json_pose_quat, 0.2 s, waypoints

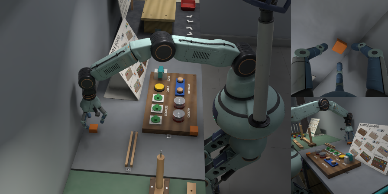R 634 163 812, -1 0 -100, 100 8 -1, 69, tips 0 -42 146, 37 22 146, -37 22 147. Base. Camera 257 1343 1982, 8 -76 -64, -99 -11 0
{"arm": {"position": [0.634, 0.163, 0.812], "rotation": [0.003, -0.678, -0.735, 0.004], "gripper": 0.069, "thumb": [0.000, -0.042, 0.146], "index": [0.037, 0.022, 0.146], "middle": [-0.037, 0.022, 0.147]}, "base": [0.000, 0.000, 0.000]}

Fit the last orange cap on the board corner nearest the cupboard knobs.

{"arm": {"position": [0.636, 0.163, 0.806], "rotation": [0.000, -0.679, -0.734, 0.000]}, "base": [-0.001, 0.000, 0.000]}
